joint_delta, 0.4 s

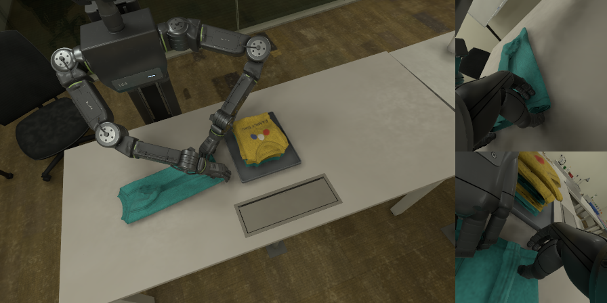R joints 59 -8 -85 51 77 -45 -28, 497 190 14, 0 -1 -100, 18 98 -1, 38, tips 13 13 104, 18 63 105, 4 64 105, -10 64 102, -23 65 92. L joints 75 63 -118 116 74 -20 -17, 378 176 15, 1 -1 -100, -34 94 -1, 37, tips 13 -14 104, 18 -64 105, 4 -64 105, -11 -64 102, -23 -65 92. Torso joints 708. Base. Camera 1035 148 997, -54 10 -83, 31 94 -10

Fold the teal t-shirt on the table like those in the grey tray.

R502510495515493491513487t500506500i500492500m500494500r500491500l500492500 L492495501493512525484486t500494500i500508500m500508500r500508500l500508500 B500500500
